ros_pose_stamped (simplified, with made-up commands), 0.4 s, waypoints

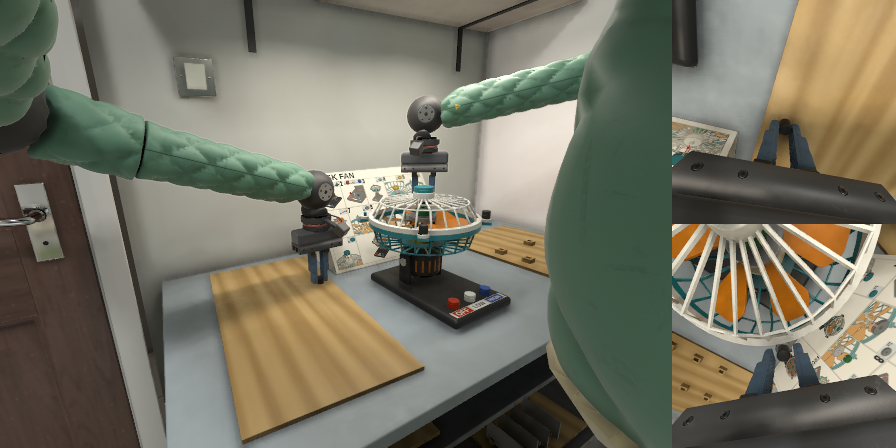R 779 -183 979, -1 0 -100, 51 86 0, 26. L 750 107 822, 0 0 -100, -25 97 0, 15. Base. Camera 66 250 1139, 93 -26 -26, -28 -96 -3
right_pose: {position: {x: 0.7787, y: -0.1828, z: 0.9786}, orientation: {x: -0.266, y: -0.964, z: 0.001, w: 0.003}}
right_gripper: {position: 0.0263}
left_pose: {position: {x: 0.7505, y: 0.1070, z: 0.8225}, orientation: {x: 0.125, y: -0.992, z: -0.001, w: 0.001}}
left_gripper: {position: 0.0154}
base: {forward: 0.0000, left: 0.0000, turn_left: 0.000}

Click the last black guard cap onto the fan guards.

right_pose: {position: {x: 0.7786, y: -0.1826, z: 0.9965}, orientation: {x: -0.266, y: -0.964, z: 0.001, w: 0.002}}
left_pose: {position: {x: 0.7499, y: 0.1071, z: 0.8227}, orientation: {x: 0.125, y: -0.992, z: 0.000, w: 0.000}}
left_gripper: {position: 0.0004}
